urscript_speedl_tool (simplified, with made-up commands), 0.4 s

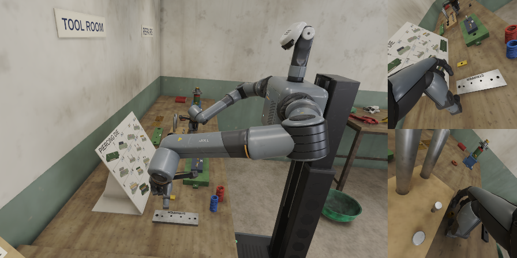R 22 621 1422, 0 100 0, 5 0 100, 16, tips 17 23 107, 26 68 109, 6 44 75, -13 40 67. L -71 524 623, 2 100 -3, 28 -3 -96, 35, tips 17 -12 112, 27 -82 113, 6 -44 75, -13 -40 67. Base. Camera 633, 2 38 92, 100 -6 0

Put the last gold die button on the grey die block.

right: speedl(in_tool([0.000, 0.000, 0.000, 0.00, 0.00, 0.00]), a=5)
right: rq_move(235)
right: set_thumb([0.000, 0.009, 0.000])
right: set_index([-0.001, -0.017, 0.000])
right: set_middle([0.000, 0.000, 0.000])
right: set_ring([0.000, 0.000, 0.000])
left: speedl(in_tool([0.000, 0.000, 0.000, 0.00, 0.00, 0.00]), a=5)
left: rq_move(162)
left: set_thumb([0.000, 0.000, 0.000])
left: set_index([0.000, 0.000, 0.000])
left: set_middle([0.000, 0.000, 0.000])
left: set_ring([0.000, 0.000, 0.000])
set_base([0.000, 0.000, 0.000])
